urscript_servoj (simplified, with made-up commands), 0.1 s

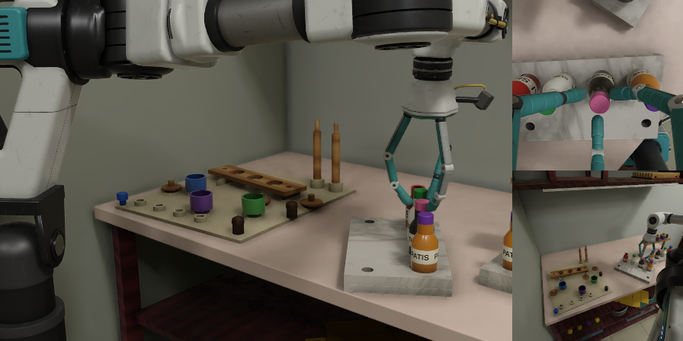R joints 78 125 -85 106 -83 80 17, 198 -618 119, 4 2 -100, -81 59 -2, 32, tips 0 -22 199, 19 11 199, -19 11 199. Torso joints 370. Base. Camera -901 -482 467, 96 12 -26, 12 -99 -3
servoj([1.3692, 2.1785, -1.4802, 1.8508, -1.4414, 1.4048, 0.3011])
rq_move(209)
set_thumb([0.000, -0.022, 0.199])
set_index([0.019, 0.011, 0.199])
set_middle([-0.019, 0.011, 0.199])
set_torso([0.370])
set_base([0.000, 0.000, 0.0000])

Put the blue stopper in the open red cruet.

servoj([1.3594, 2.1827, -1.3864, 1.8584, -1.4119, 1.4853, 0.2994])
rq_move(206)
set_thumb([0.000, -0.024, 0.199])
set_index([0.020, 0.011, 0.199])
set_middle([-0.020, 0.011, 0.199])
